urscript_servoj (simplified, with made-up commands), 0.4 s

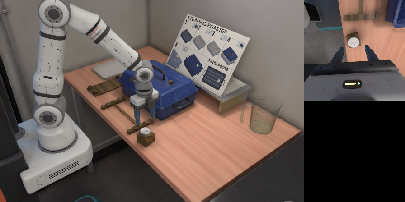R joints 30 8 129 0 42 58, 380 -188 991, 0 0 -100, 100 3 0, 66. Torso joints 503. Base. Camera -194 -1014 1781, 49 66 -57, 80 -60 -2
servoj([0.5307, 0.1479, 2.2599, -0.0004, 0.7374, 1.0072])
rq_move(102)
set_torso([0.503])
set_base([0.000, 0.000, 0.0000])

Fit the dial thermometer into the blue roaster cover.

servoj([0.5393, 0.2186, 2.2989, -0.0008, 0.6273, 0.9989])
rq_move(112)
